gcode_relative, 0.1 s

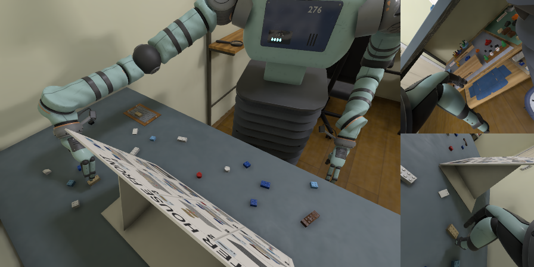R 610 -439 841, 25 -11 -96, 38 92 -1, 16, tips 12 20 105, 12 59 106, 5 37 62. L 175 250 641, 0 0 -100, -100 0 0, 81, tips 13 10 103, 18 -89 104, 3 -90 105. Base. Camera 777 -2 1286, -66 -31 -68, -40 92 -4

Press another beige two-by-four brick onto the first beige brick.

T1 G91 G1 X-2.1 Y1.6 Z-6.4 A0.1 B-0.2 C0.5 S15.7
